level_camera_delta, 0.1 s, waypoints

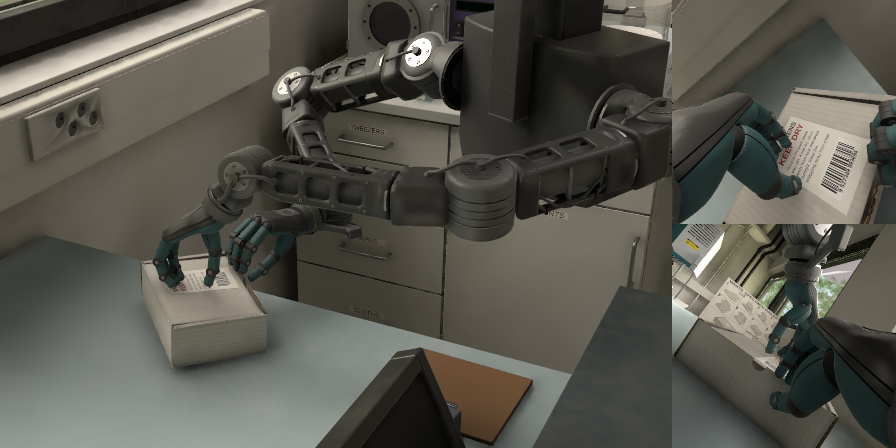R -156 793 1467, -55 67 -50, -49 -74 -46, 17, tips 15 30 124, 21 63 125, 5 62 125, -12 64 121. L -239 765 1393, -2 100 -7, 97 0 -26, 37, tips 15 -21 124, 21 -72 125, 4 -73 125, -12 -73 122. Base. Camera 859, 0 43 90, 100 1 0

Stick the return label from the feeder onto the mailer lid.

R501514503503501498485t500500501i499496499m500487495r500500500 L504502502500500499501t500501500i500499500m500500500 B500500500
